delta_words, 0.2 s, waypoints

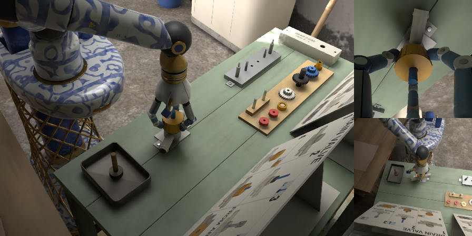R 11 658 638, 1 100 1, -77 0 64, 48, tips 0 -32 146, 29 16 146, -27 16 146. Camera 717, 2 71 70, 100 -3 0

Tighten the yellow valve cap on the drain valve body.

R left 1 away 1 cw 27 close 15t500521492i474485488m525485487
